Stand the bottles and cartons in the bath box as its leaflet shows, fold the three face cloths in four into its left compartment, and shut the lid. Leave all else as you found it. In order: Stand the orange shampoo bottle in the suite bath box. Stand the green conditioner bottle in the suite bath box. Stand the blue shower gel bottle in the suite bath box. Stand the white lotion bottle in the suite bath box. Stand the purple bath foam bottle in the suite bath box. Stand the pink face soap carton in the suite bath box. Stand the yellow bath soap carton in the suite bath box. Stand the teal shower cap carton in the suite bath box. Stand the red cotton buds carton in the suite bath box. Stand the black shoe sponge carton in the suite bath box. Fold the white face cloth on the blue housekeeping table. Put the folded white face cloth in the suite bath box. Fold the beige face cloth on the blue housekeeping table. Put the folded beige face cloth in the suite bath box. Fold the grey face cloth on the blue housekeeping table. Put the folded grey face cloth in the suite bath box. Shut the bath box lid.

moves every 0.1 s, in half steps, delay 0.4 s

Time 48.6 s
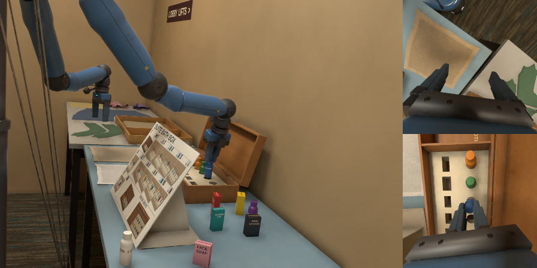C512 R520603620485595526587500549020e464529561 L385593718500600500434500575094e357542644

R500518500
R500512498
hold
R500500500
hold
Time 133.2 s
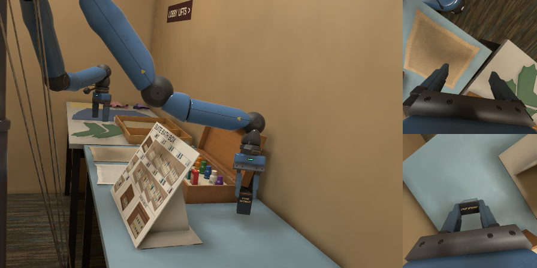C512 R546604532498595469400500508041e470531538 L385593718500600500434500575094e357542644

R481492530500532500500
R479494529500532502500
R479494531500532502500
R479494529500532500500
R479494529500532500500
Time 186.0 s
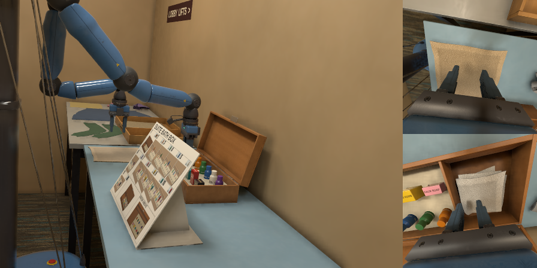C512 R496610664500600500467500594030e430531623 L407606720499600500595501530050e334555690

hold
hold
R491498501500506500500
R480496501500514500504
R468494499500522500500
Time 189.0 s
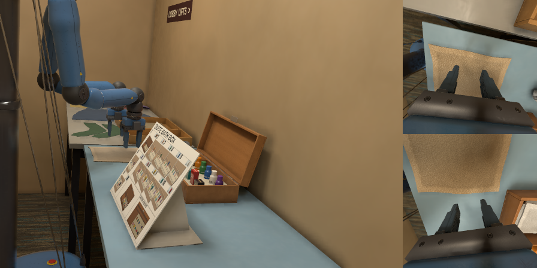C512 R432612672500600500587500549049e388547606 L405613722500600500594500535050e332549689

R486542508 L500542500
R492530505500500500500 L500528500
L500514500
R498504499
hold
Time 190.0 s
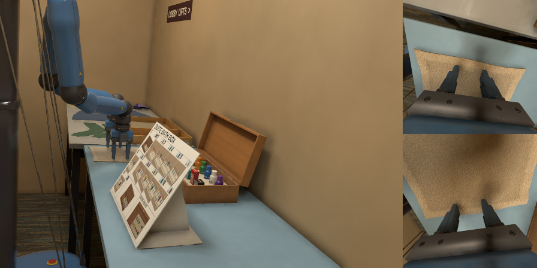C512 R421627676500600500593500536051e386548607 L404627723500600500593500536050e334549689

R500508500 L500508500
R500508500 L500508500
R500506500501500503500 L500506500
L500506500
R500506500
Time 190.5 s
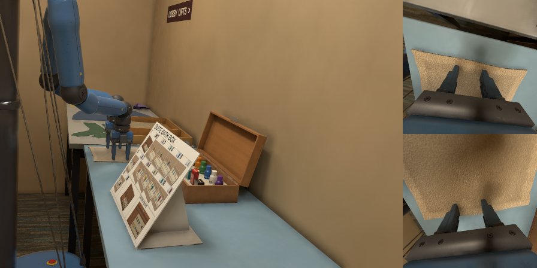C512 R421629676500600500593500536051e386547607 L404629723500600500593500537050e334549689

hold
R500504500
hold
R500504500500500500494 L500504500499500502494
hold
R500504500500500500494
hold
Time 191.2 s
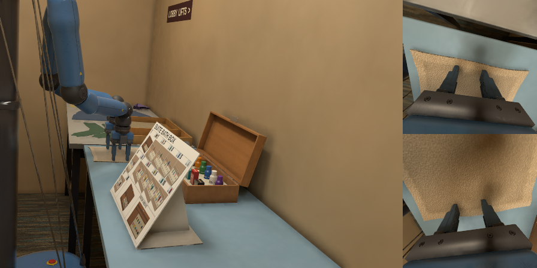C512 R421629676500600500593500536051e387547608 L404630723500600500593500537050e334549689

R500506500500500500497 L498506499
R500504500500500500490
R500504500500500500497
hold
R501504498499500502509
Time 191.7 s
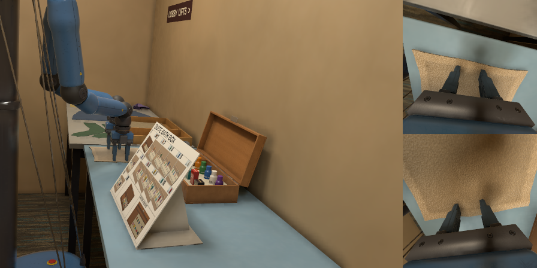C512 R421630676500600500593500536046e387547608 L404630723500600500593500537044e335549690

hold
hold
hold
R500504500500500500494 L498504499500500500494
hold
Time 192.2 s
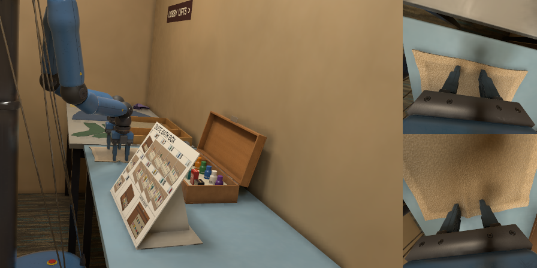C512 R421629676499600500593500536045e387547608 L404630723500600500593500537044e335549690

R500504500500500500494 L498506499500500500494
hold
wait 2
R501504498500500500494 L498506499499500502494
hold
R500506500500500500494
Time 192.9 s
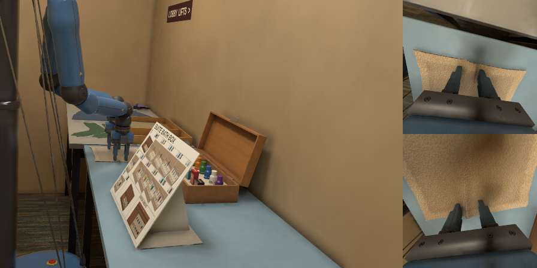C512 R421629676500600501593500537039e387547608 L404630723500600501593499537038e334549689

R498506499497500501497
hold
R501504498500500500500
R501504498500500500494 L498504499500500500494
hold
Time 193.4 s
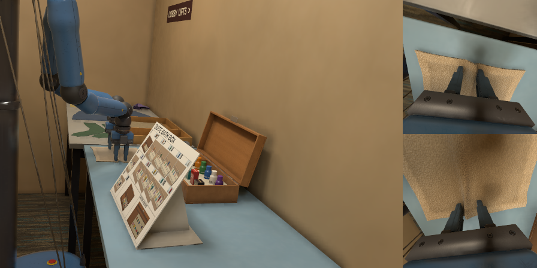C512 R421629676500600501593500537031e387547608 L404630723500600501593500536032e335549690

L498506499499500502494
hold
L498506499500500500497
hold
hold
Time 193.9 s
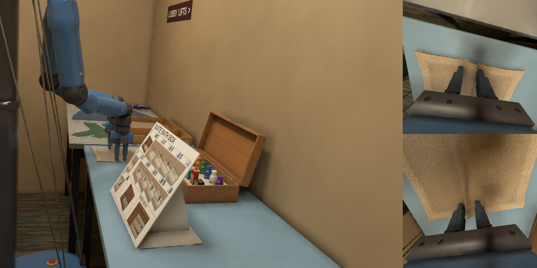C512 R421629676500600500593500537025e387547608 L404630723500600501593500536027e334549689

R500504500500502500494 L498506499499500502494
hold
R498506499500500500494
hold
hold
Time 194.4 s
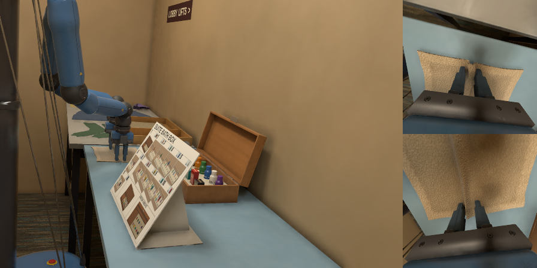C512 R421629676500600500593500537025e387547608 L404630723500600501593499536024e334549689

hold
R501504498499500502494 L498504499500500500494
hold
R500506500500500500497 L498506499498500499494
hold
L498504499499500502500
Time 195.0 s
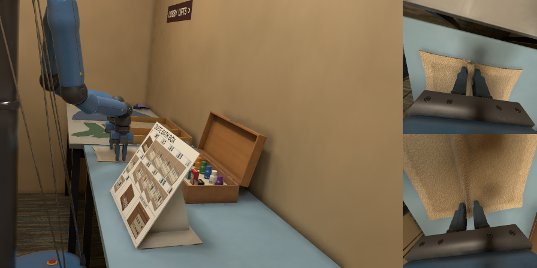C512 R421629676500600500593500536020e387547608 L404630723500600501593500536018e335549690

hold
L498506499
hold
R500500500 L500500500
hold
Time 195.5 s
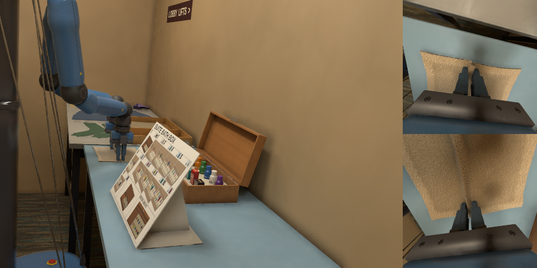C512 R421629676500600500593500536012e387547608 L404629722500600500593500536013e334549689

hold
hold
hold
R500502500500500500496 L500502500500500500495
hold
hold
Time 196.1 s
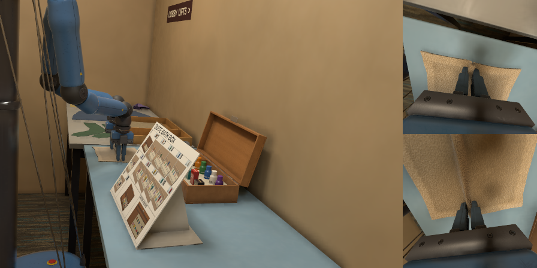C512 R421629676500600500593500536012e387547608 L404629723500600500593500536013e335549690

L500502500500500500504
R500502500500500500497
L500502500500500500504
hold
hold
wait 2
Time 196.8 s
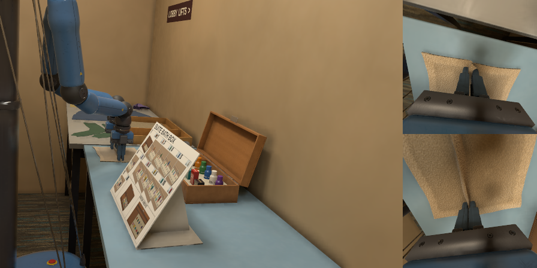C512 R421629676500600500593500536005e387547608 L404629723500600500593500536010e335549690

hold
R501494498 L500492500
R501482498 L498480499
R501468498 L498468499
R501458498 L498458499
R498452495 L495452496
R495450492 L492450493
R490450488498500499500 L490448488
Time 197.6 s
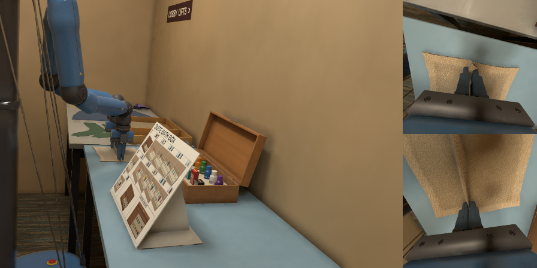C512 R421628676500600500593500536005e386548607 L404628723500600500593500536010e334549689

R485450482 L487448483
R484448479 L484448479
R483448477 L480450478
R479450475 L479452475
R476456472 L475456474
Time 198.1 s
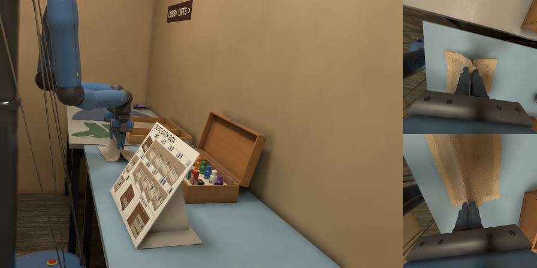C512 R420614674500600500593500536005e384548603 L402614721500600500593500536010e330548688

R472462471 L472462473
R470470470 L470468470
R472476473 L472476473
R478482477 L478482477
R496498488 L496496488
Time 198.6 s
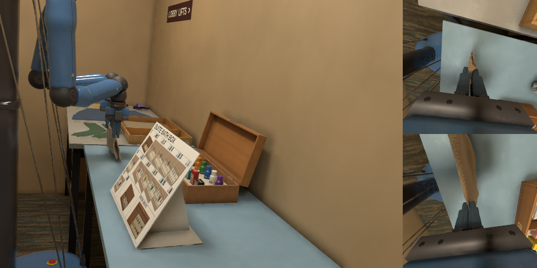C512 R415600668500600500593500536005e380549596 L397600714500600500593500536010e322547685

R515512499 L513512498
R527520508499500502500 L527522508
R533526510 L534526512499500502500
R536530513499500504500 L536528513499500504500
R536530511498500506500 L534530512497500508500
